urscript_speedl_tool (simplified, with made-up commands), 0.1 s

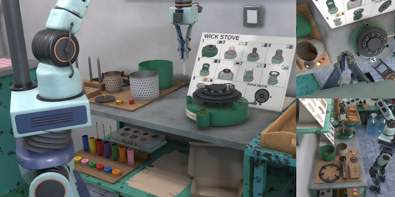R 125 322 1507, -1 100 0, 81 0 -58, 6. Base. Camera 1408, -2 31 95, 100 5 0

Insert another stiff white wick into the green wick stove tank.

speedl(in_tool([0.031, 0.233, -0.010, 0.00, 0.00, 0.00]), a=5)
rq_move(255)
set_base([0.000, 0.000, 0.00])
